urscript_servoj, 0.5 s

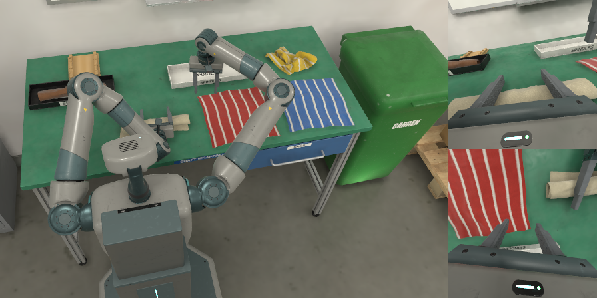R joints 124 50 -100 97 -67 103 -117, 568 -327 951, 0 0 -100, 26 97 0, 72. L joints 125 -11 -115 130 -133 103 143, 543 -104 888, 97 -6 -25, -6 -100 1, 99. Torso joints 444. Base. Camera -653 -50 2195, 58 -18 -80, -23 -97 5
servoj([2.1648, 0.8667, -1.7503, 1.6902, -1.1645, 1.7985, -2.0486]) # right
rq_move(112) # right
servoj([2.1787, -0.1985, -2.0012, 2.2634, -2.3241, 1.7960, 2.5025]) # left
rq_move(58) # left
set_torso([0.444])
set_base([0.000, 0.000, 0.0000])

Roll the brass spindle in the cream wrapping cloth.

servoj([2.1860, -0.2236, -1.9536, 2.3140, -2.2719, 1.8631, 2.5363]) # left
